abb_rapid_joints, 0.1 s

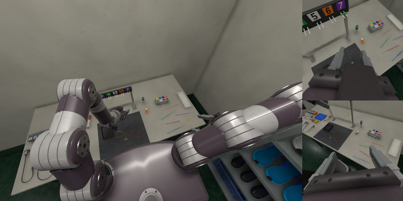R joints 87 37 13 128 53 55 -3, 216 -359 1187, 62 52 -59, 67 -74 6, 94. L joints -9 25 47 110 -19 -48 -9, 458 68 1126, 64 -35 -68, -56 -82 -11, 48. Torso joints 965. Camera 11 -20 1830, 56 -14 -82, -24 -97 0
T_ROB_R: MoveAbsJ [86.7,37.0,13.5,127.6,52.6,55.0,-2.6], vmax, fine, tool0;
T_ROB_R: g_MoveTo 94.0;
T_ROB_L: MoveAbsJ [-9.1,24.9,46.5,109.8,-19.3,-48.3,-8.8], vmax, fine, tool0;
T_ROB_L: g_MoveTo 48.0;
Set_torso [964.5];

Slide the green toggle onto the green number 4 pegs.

T_ROB_L: MoveAbsJ [-17.1,26.1,45.6,106.2,-1.1,-43.8,-16.4], vmax, fine, tool0;
